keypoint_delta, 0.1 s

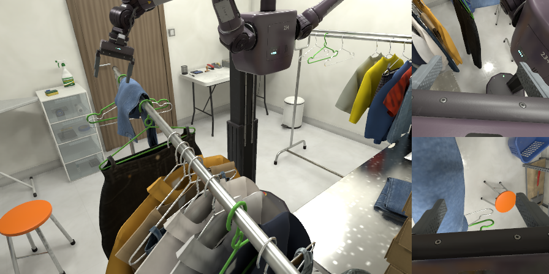R -361 244 982, -32 93 -15, -84 -36 -41, 102. L 479 -5 1148, -75 64 -15, -12 10 99, 110. Camera 1603, -3 46 89, 100 6 0

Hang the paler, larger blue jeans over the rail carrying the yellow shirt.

R504474501499500501499500501 L501500501499500499499500499
